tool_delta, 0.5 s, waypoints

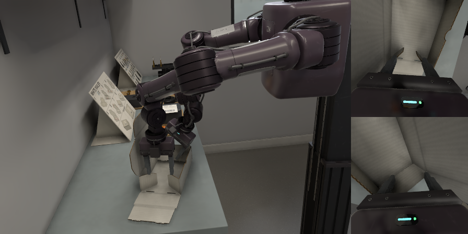R -70 552 1013, -49 84 24, -72 -55 43, 80. L -98 543 849, 0 100 1, 99 0 -15, 69. Base. Camera 1476, -3 38 92, 100 8 0

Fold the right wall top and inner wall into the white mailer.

R493497515503499478500 L499503508499499499501 B500500500
